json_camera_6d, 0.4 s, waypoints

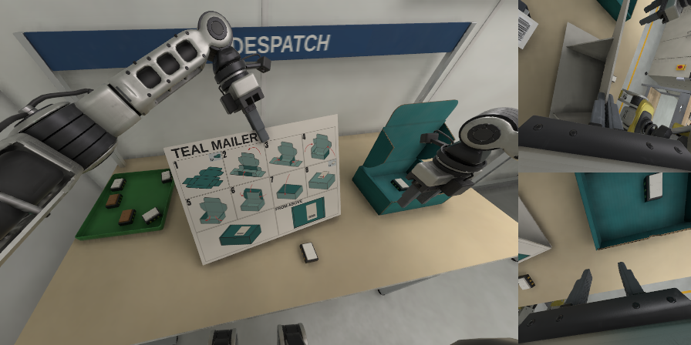R 396 71 443, 0 70 72, 98 -14 13, 48. L 8 -84 402, 45 82 36, 30 23 -92, 3. Base. Head -3 46. Camera 1310, 0 -70 -72
{"right": {"position": [0.396, 0.071, 0.443], "rotation": [-0.186, -0.706, 0.683, 0.983, -0.136, 0.126], "gripper": 0.048}, "left": {"position": [0.008, -0.084, 0.402], "rotation": [0.839, -0.526, 0.140, 0.301, 0.235, -0.924], "gripper": 0.003}, "base": [0.000, 0.000, 0.000], "head": [-0.059, 0.799]}

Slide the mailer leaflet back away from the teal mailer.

{"right": {"position": [0.396, 0.071, 0.443], "rotation": [-0.185, -0.706, 0.683, 0.983, -0.136, 0.126], "gripper": 0.048}, "left": {"position": [-0.048, -0.085, 0.401], "rotation": [0.898, -0.436, 0.052, 0.182, 0.261, -0.948], "gripper": 0.000}, "base": [0.000, 0.000, 0.000], "head": [-0.058, 0.799]}
